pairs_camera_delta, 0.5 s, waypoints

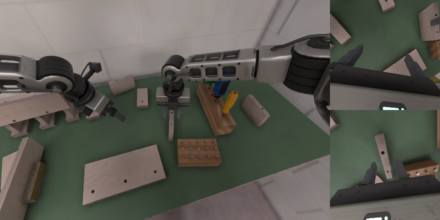R 27 17 560, 0 64 77, 100 4 -3, 44. L -194 6 487, 17 38 91, 86 39 -33, 110. Base. Head 0 50. Camera 540, 0 -64 -77

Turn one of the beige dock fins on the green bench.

R: position x=+0 y=+27 z=+33 | L: position x=+0 y=+0 z=+0 grip=+1 | base forward=+0 left=+0 turn_left=+0.0 | head pan=+0.1 tilt=+0.0
